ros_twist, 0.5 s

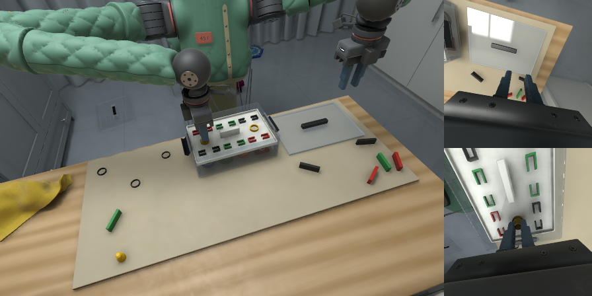R 618 -120 98, 0 0 -100, 100 9 0, 13. L 613 301 183, 0 -1 -100, -8 100 -1, 28. Camera 1120 -127 587, -66 7 -74, 19 98 -8

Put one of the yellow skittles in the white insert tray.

right_twist: {linear: {x: 0.000, y: 0.001, z: -0.006}, angular: {x: 0.00, y: 0.00, z: 0.00}}
right_gripper: {position: 0.024}
left_twist: {linear: {x: 0.000, y: 0.000, z: 0.000}, angular: {x: 0.00, y: 0.00, z: 0.00}}
left_gripper: {position: 0.028}
